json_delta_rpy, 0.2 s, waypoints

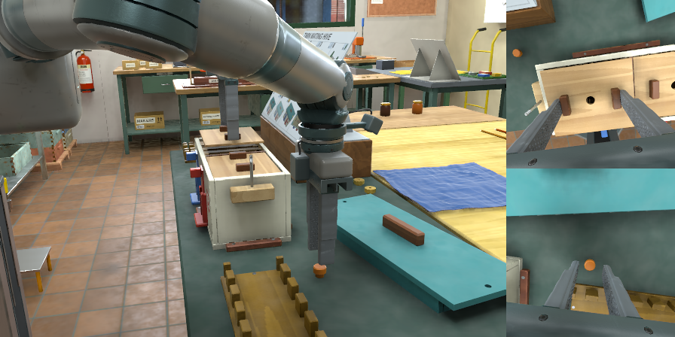R 460 -478 50, 0 0 -100, -16 -99 0, 41. L 440 -78 169, 0 0 -100, -16 -99 0, 99. Base. Camera 131 -1086 393, 32 90 -29, 94 -35 -3

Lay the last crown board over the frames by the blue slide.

{"right": {"position": {"x": -0.5, "y": -0.3, "z": -0.5}, "rotation": {"roll": 0.0, "pitch": -0.1, "yaw": -0.1}}, "left": {"position": {"x": -0.5, "y": 0.1, "z": -2.7}, "rotation": {"roll": -0.1, "pitch": -0.1, "yaw": -0.1}, "grip": 0.73}, "base": {"forward": 0.1, "left": 0.2, "turn_left": 0.0}}
